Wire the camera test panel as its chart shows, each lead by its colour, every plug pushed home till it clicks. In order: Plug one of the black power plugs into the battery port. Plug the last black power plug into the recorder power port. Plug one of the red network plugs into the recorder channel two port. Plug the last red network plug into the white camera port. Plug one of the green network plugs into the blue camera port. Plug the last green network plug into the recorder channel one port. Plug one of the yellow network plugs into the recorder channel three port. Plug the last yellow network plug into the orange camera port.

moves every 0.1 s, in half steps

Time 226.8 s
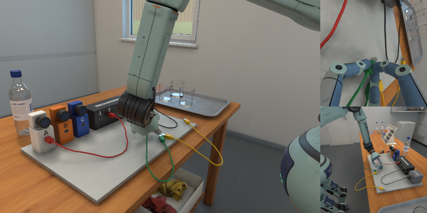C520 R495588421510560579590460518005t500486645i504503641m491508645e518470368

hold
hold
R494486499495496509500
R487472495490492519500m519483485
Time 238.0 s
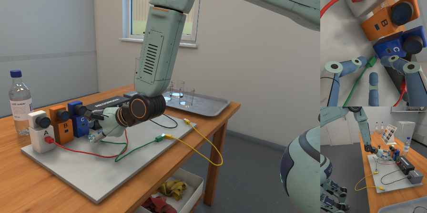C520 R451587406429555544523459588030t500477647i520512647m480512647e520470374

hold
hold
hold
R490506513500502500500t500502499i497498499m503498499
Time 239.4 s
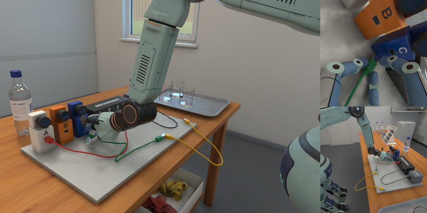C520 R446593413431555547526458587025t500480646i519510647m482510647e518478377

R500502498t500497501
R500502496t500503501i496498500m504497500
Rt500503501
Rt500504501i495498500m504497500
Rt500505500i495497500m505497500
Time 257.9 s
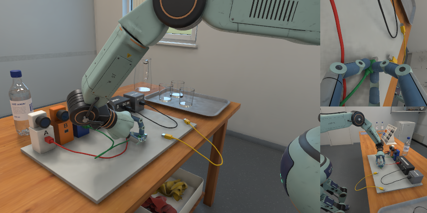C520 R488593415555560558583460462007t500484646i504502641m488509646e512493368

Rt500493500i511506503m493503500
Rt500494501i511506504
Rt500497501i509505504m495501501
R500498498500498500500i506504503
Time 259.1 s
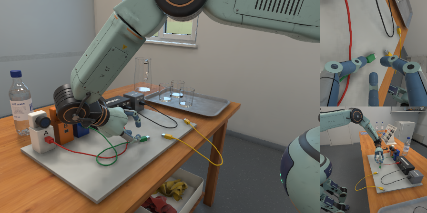C520 R483586407552559562585460467030t500477647i520511647m480511647e511489362

R507504509500512500500t500503499i497498499m503498499
R514510518500524500500t500507497i491495496m508495496
R517516522500530500500t500503499i496498499m504498499
R517518522500530500500t500499501i502501501m498501501
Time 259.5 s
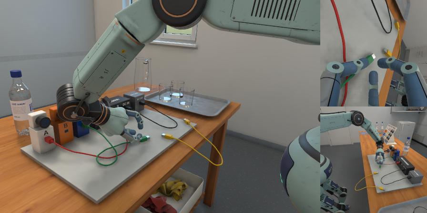C520 R485588409559559556581460457019t500481645i515508645m485509644e511494366

R516528518500522500500
R514534514500510500500t500498501
R509524507500504500500m499501501
hold
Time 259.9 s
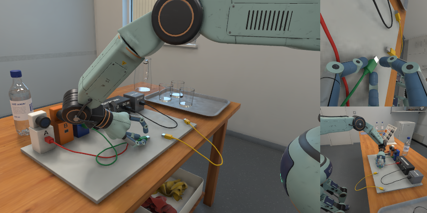C520 R488594413566559547574460447026t500480646i518510646m481510646e512501370

hold
R500502500t500499501
R500502502t500504501i496498500m504497500
R502502502
Rt500505500i496498500m505497500
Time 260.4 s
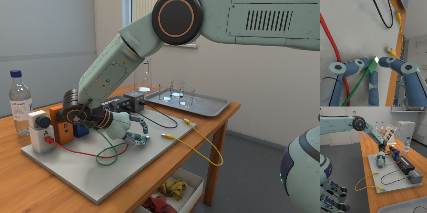C520 R488594413566559547574460446022t500482647i517510647m483510647e512501370

Ri496498500m505497500
Rt500500499i496498500m500500499
Rt500511495i489494494m513492493
Rt500520489i479488485m524485483
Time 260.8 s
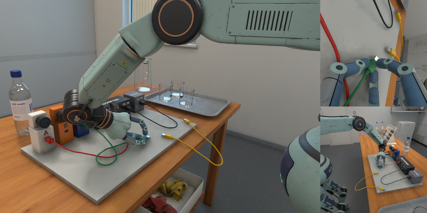C520 R489594413566559547574460447013t500485646i510506645m486509647e512501370

Rt500526485i474485478m531481476
Ri480488484
R500492500
R500484500t500521488i485491489m526481480
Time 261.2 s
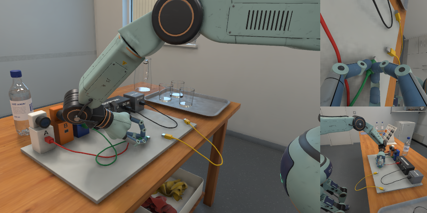C520 R489593413566559547574460447005t500488645i503502641m489510646e512501370

R498472500t500516491i490494493m521484485
R498466500m520484486
R500476500i491494493
hold
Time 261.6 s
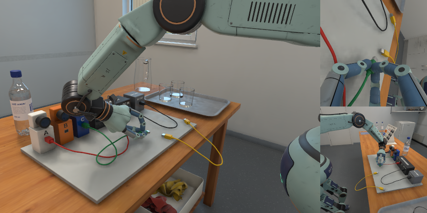C520 R488588413566559547574460447005t500487646i503502641m489511646e512495370

hold
hold
R500490498500490498500
R496482498502478498500t500515492i491495494m520485487
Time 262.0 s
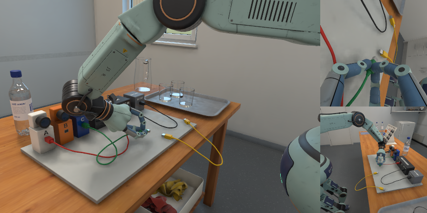C520 R488586413564558551577459451005t500487646i503502641m489511646e512494370

R490476501502470500500
R486478504502466498500
R482480504502464498500
R481484506502462500500i492495494m518485487
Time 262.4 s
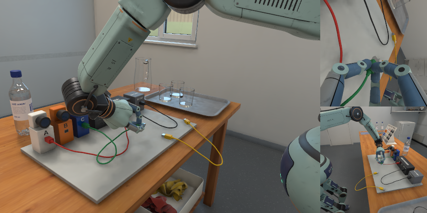C520 R485582414549557566586459471005t500487646i503502641m489511647e513485366

R481488506504462500500t500514493
R481492506504462500500i493496495m517486488
R479494507502462500500
R481494508502464500500
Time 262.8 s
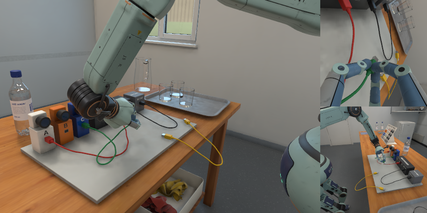C520 R480580416529555579591459495005t500487646i503502641m489511647e514478363

R481498508504464500500t500514493i494496496m516486489
R479500509504462500500t500513493i494497496
R481500508502462500500m515487489
R483500508502462500500m515487490
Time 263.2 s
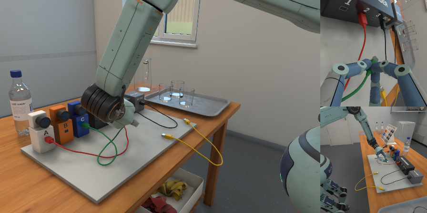C520 R476580418509553585589458516005t500487646i503502641m489511647e515473362

R481502508504462502500t500514493m516486489
R481504510504464502500t500515492i492496495m517485488
R481504510502464502500i491495494m518485487
R481504510502462502500t500517491i490495493m519484486
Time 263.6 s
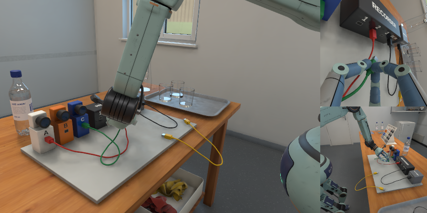C520 R470580420482550585581458542005t500487646i503502641m489511647e517471364

R483506512502462502500t500517490i489494492m520483485
R481506512502462502500
R481506512502462502500m520484485
R481508512502462502500
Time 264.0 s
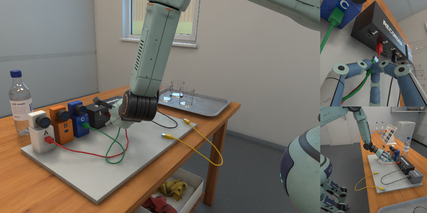C520 R466581423461548579568458559005t500487646i503502641m489511647e518469370

R481510512502462502500
R480510515502462504500t500517490m521483484
R478510517500462504500
R478510517500464504500
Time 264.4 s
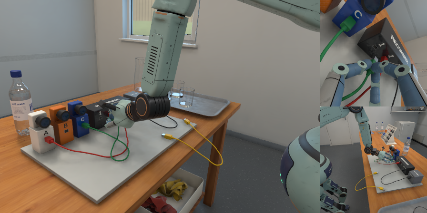C520 R460583426438546564548458577005t500487646i503502641m489511646e521471379

R482510514500470502500
R487508512500476502500
R493502507500486502500
hold
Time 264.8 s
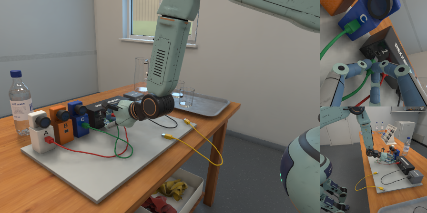C520 R458585427429545555537458583005t500487646i503502641m489511646e523473385

hold
hold
R491500505500500502500
R481498508
R485500508498500502500
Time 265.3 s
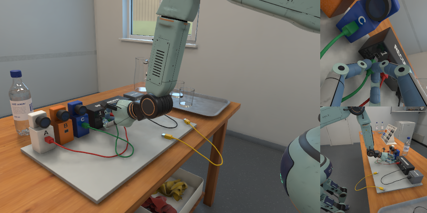C520 R456584428429544555537458583005t500487646i503502641m489511646e523474386

R493504507
R495504507
R493502507
R489500507
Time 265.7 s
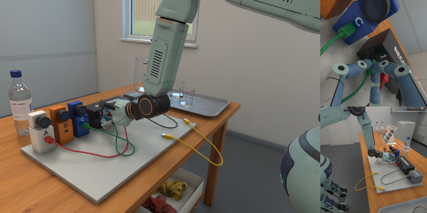C520 R454585429429544554538459583005t500487646i503502641m489511647e523475386

R487502510
R483502512t500518490i489493492m522482483
R483502512
R482504514t500520488i488493491m524482481
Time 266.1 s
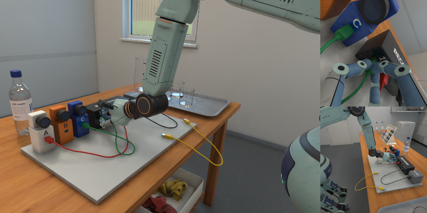C520 R453585430429544554538459583005t500487646i503502640m489510646e523475386

R480504515i487492490m525482481
Ri486492490
R489506509t500521488i486491490m526481480
Rt500522486i484490487m527480477
Rm528479477
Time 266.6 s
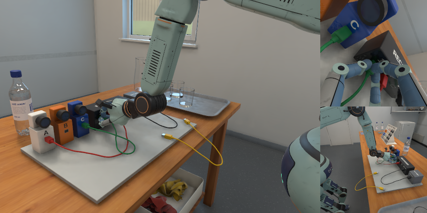C520 R452585431429544554538459583004t500488645i502502640m489511646e523476387

R489506509t500517490i487492491m522484484
R495504505t500506497i496497497m508494496
R500502500t500499500i501501500m499500500
Rt500497500i503502500m497501500
Rt500495500i505503501m496502500
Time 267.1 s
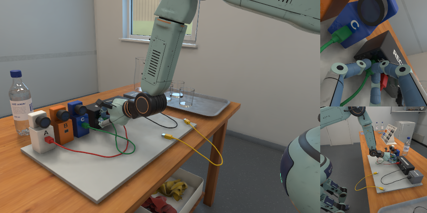C520 R452585431429544554538459583008t500486646i503503640m488512646e523475387

Rt500493500i511506504m494500500
Rt500494501i511506505m494499500
Rt500497501i509505505m496498500
Ri506503503
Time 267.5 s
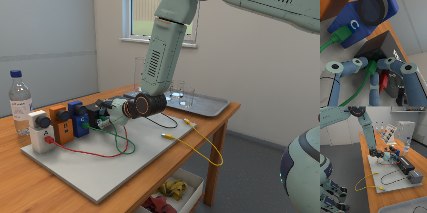C520 R452585431429544554538459583024t500479646i514509644m482512646e523476387

R504496498t500498500i505502502m498500500
R521480487i506503502m497500500
R542466477500502498500i504502501m498500500
R568462480500508496500
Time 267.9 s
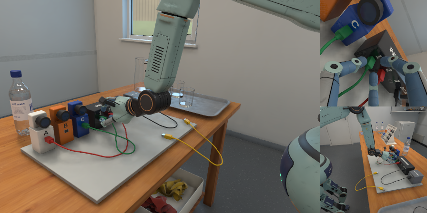C520 R456581429429545555538459583030t500477646i520511647m480511646e524470385

R590468491498514496500
R599478504498518496500m501500500
R600488512497518494500
R605492515497518494500
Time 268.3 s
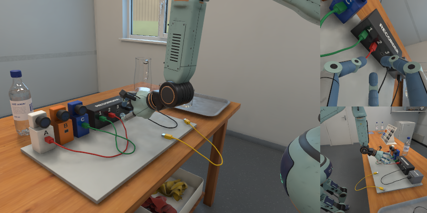C520 R477576429437548561545459579030t500477646i520512647m480511646e529461386

R605494517497520494500
R605498521495522495500
R604502524495522495500
R602504524495522495500
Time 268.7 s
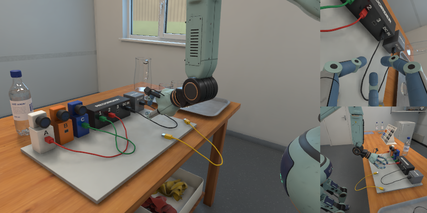C520 R500576433448552568555460573030t500477646i520512647m480511646e534457390

R602506526495520495500
R602508526497520494500
R600514528497520494500
R596522531495518495500
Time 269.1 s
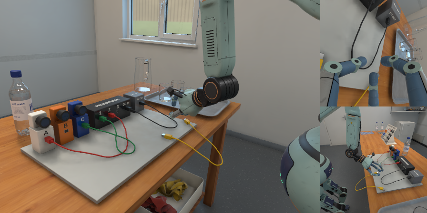C520 R520577438459556572562459567030t500477646i520512647m480511646e540457398

R588530532496516497500
R564536528498514498500
R535538524498510498500
R514524514
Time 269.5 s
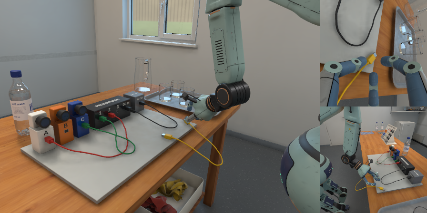C520 R537585445469559575569460560030t500477646i520512647m480511646e545463408

R502508504
hold
hold
R496504517i499499500
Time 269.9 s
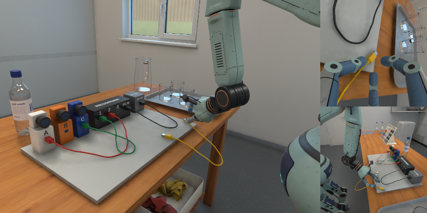C520 R537586446469559575569460560030t500477646i520512647m480511646e545464409

R492512531t500505498i492495497m507496497
R490520537t500501500i499499500m501500500
R490524533t500508498i490495496m510495496
R493526523t500498501i502501501m498501501
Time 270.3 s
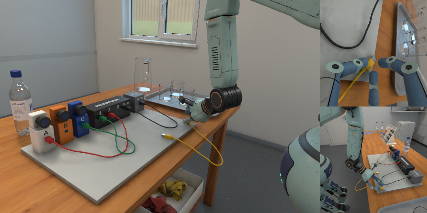C520 R535591454469559575569460560017t500482645i514508644m486508644e546467412

R497526512t500498501i503502501
R498516504500502500500m494503503
hold
hold
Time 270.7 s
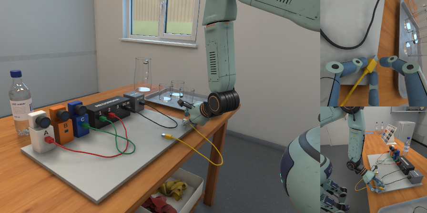C520 R535594454470559575570460559026t500479646i518511646m481511647e546471413

Rt500499501
hold
R498500500
Rt500504501i496498501m504497500
R498502500t500505500i492496500
Rt500505500i496498500m505497500
Rt500505500i495497500m505497500
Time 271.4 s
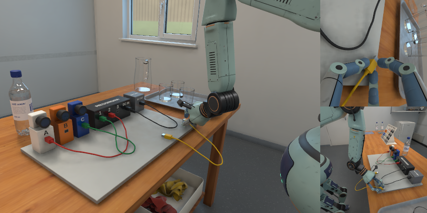C520 R534594454470559575570460559017t500483647i513508647m485509647e545471413

Rt500506497i494496497m507496496
Rt500515492i483490489m518489488
R500498500t500522486i476486480m527483478
R500492500i481489484m525481480
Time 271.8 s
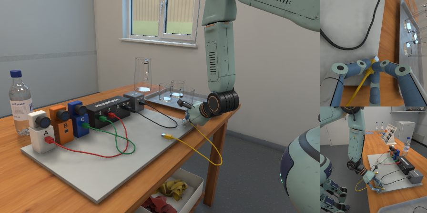C520 R534594454470559575570460559005t500486646i503502641m489510645e545471413

R500484500t500519488i488493491m522481482
R500472500t500515492i493496497m517483487
R500466498
R500476500i493497496m517482486
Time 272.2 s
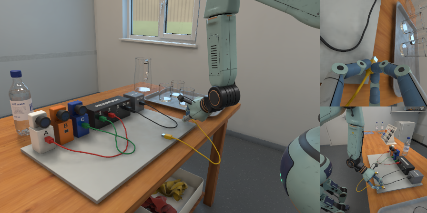C520 R534588454470559575570460559005t500486646i502501641m488510646e547465411

Rt500516491i494497496
R500500500
Rm517481486
hold
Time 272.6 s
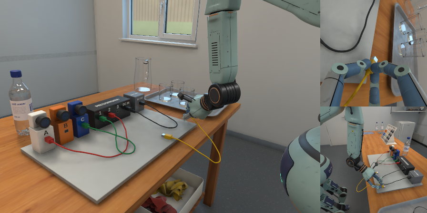C520 R534587454470559575570460559005t500486646i502501640m488509646e547464411

R494496499500498500500t500518490i493497496m519479484
R477480495502494500500t500518489m519479483
R456466489502488502500
R431466482504482502500t500519489m519478482
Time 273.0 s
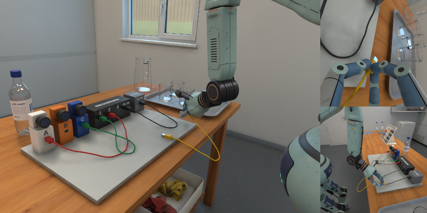C520 R529583453466558574567459562005t500486646i502501640m488509646e546461408

R413476478504478503500
R403486478504476503500
R403492480507476505500t500520488i493498496m520477481
R403498482507476505500t500521487i492497495m522476479
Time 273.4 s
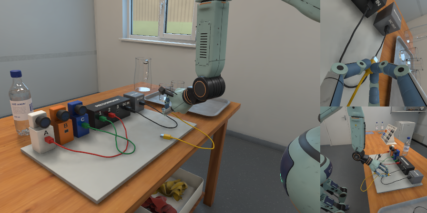C520 R509579448453554570557458571005t500486646i502501640m488509646e541459401

R403502484505474505500t499524485i489496493m525475476
R402506486505474505500t499527482i486494490m528474471
R402510490505474505500m528473471
R405516495503476506500
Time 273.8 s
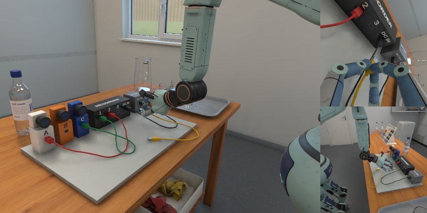C520 R490580445441550563546457578004t500486645i502501640m488508645e535464398

R412518503503478506500i487495491
R431520510502484504500
R453516514502490502500
R477508509500494502500t499527481i488495492m527472471
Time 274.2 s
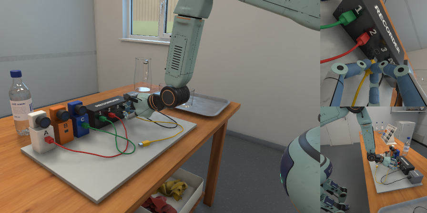C520 R472584446431547556537456582004t500486645i502501640m488508645e532471399

Rt499527482i489496493m527472472
Rt499521487i496500499m520475480
Rt499519488i498502500m518476481
R496500502t499520487m520475479
